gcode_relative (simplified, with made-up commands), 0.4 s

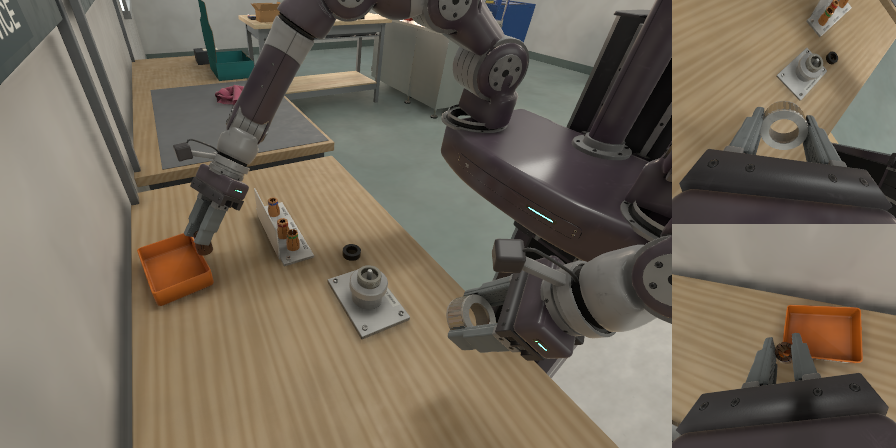R 631 -232 123, 58 29 -76, 43 -90 -1, 24. L 333 146 177, 19 -57 -80, -81 -56 20, 54. Base. Camera 610 321 539, -34 -71 -61, -91 41 2

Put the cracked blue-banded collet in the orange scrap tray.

T1 G91 G1 X43.3 Y-29.4 Z-14.1 A-0.1 B0.1 C-4.3 S0.5
T2 G91 G1 X0.0 Y0.0 Z0.0 A0.0 B0.0 C0.0 S44.4
